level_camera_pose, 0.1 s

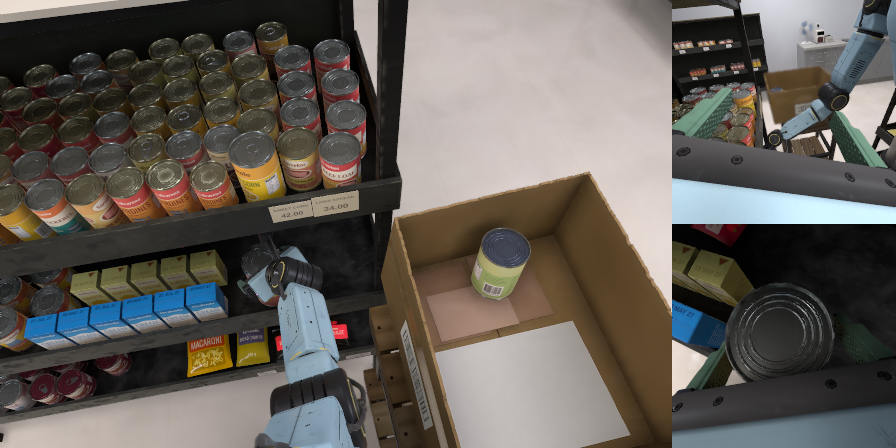R -208 874 434, -45 74 49, 73 0 68, 105. L -441 357 256, 100 7 3, 1 31 -95, 110. Camera 1675, -5 85 52, 100 6 0
R448719358455574549573500568105 L390589314600507503501531405110

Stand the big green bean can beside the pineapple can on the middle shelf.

R453716352454574549573500568105
